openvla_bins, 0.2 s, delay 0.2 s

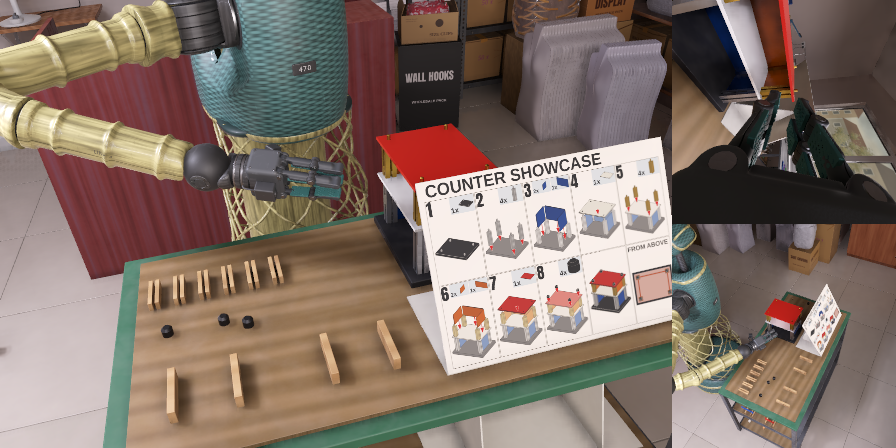R -8 -77 1007, 99 11 -11, -3 -53 -85, 21. Camera 1491, -8 -83 -56

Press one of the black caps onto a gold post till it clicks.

116 138 126 147 139 143 55
